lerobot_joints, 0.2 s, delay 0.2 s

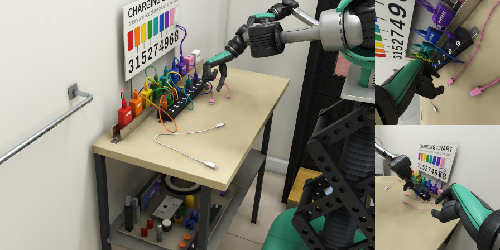R joints 8 29 21 95 90 -82 -36, 462 -303 163, 7 62 -78, 79 45 42, 7, tips 15 31 124, 15 63 126, 6 44 74, -10 40 66, -21 39 60. L joints 74 -3 -99 64 36 -99 79, 512 -1 59, -14 46 -87, -96 -28 0, 14, tips 15 -26 124, 15 -67 125, 6 -44 74, -10 -40 66, -21 -39 60. Torso joints 309. Base. Camera 28 1398 744, 33 -80 -50, -92 -40 4
{"right_j1.pos": 7.9, "right_j2.pos": 29.5, "right_j3.pos": 21.4, "right_j4.pos": 94.9, "right_j5.pos": 90.4, "right_j6.pos": -81.6, "right_j7.pos": -36.3, "right_grip.pos": 7, "right_thumb_x.pos": 15.0, "right_thumb_y.pos": 31.1, "right_thumb_z.pos": 124.4, "right_index_x.pos": 15.4, "right_index_y.pos": 63.0, "right_index_z.pos": 125.6, "right_middle_x.pos": 6.3, "right_middle_y.pos": 43.6, "right_middle_z.pos": 74.0, "right_ring_x.pos": -9.9, "right_ring_y.pos": 40.0, "right_ring_z.pos": 66.0, "right_little_x.pos": -21.5, "right_little_y.pos": 38.9, "right_little_z.pos": 59.8, "left_j1.pos": 74.3, "left_j2.pos": -2.7, "left_j3.pos": -98.7, "left_j4.pos": 63.9, "left_j5.pos": 36.5, "left_j6.pos": -98.7, "left_j7.pos": 78.6, "left_grip.pos": 15, "left_thumb_x.pos": 15.0, "left_thumb_y.pos": -26.3, "left_thumb_z.pos": 124.3, "left_index_x.pos": 15.3, "left_index_y.pos": -67.1, "left_index_z.pos": 125.1, "left_middle_x.pos": 6.5, "left_middle_y.pos": -44.0, "left_middle_z.pos": 74.4, "left_ring_x.pos": -9.6, "left_ring_y.pos": -39.9, "left_ring_z.pos": 66.2, "left_little_x.pos": -21.3, "left_little_y.pos": -39.3, "left_little_z.pos": 59.6, "t1.pos": 308.9, "forward.pos": 0.0, "left.pos": 0.0, "turn_left.pos": 0.0}

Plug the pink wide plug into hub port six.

{"right_j1.pos": 7.9, "right_j2.pos": 29.5, "right_j3.pos": 21.5, "right_j4.pos": 94.9, "right_j5.pos": 90.4, "right_j6.pos": -81.6, "right_j7.pos": -36.2, "right_grip.pos": 7, "right_thumb_x.pos": 14.9, "right_thumb_y.pos": 31.1, "right_thumb_z.pos": 124.4, "right_index_x.pos": 14.8, "right_index_y.pos": 63.1, "right_index_z.pos": 125.1, "right_middle_x.pos": 6.2, "right_middle_y.pos": 43.6, "right_middle_z.pos": 73.6, "right_ring_x.pos": -9.9, "right_ring_y.pos": 40.0, "right_ring_z.pos": 66.0, "right_little_x.pos": -21.4, "right_little_y.pos": 38.8, "right_little_z.pos": 59.7, "left_j1.pos": 73.4, "left_j2.pos": -2.9, "left_j3.pos": -98.1, "left_j4.pos": 63.2, "left_j5.pos": 35.3, "left_j6.pos": -98.7, "left_j7.pos": 78.5, "left_grip.pos": 15, "left_thumb_x.pos": 15.1, "left_thumb_y.pos": -25.9, "left_thumb_z.pos": 124.3, "left_index_x.pos": 15.1, "left_index_y.pos": -67.3, "left_index_z.pos": 125.1, "left_middle_x.pos": 6.4, "left_middle_y.pos": -43.9, "left_middle_z.pos": 74.4, "left_ring_x.pos": -9.6, "left_ring_y.pos": -39.8, "left_ring_z.pos": 66.2, "left_little_x.pos": -21.0, "left_little_y.pos": -38.5, "left_little_z.pos": 59.0, "t1.pos": 308.6, "forward.pos": 0.0, "left.pos": 0.0, "turn_left.pos": 0.0}
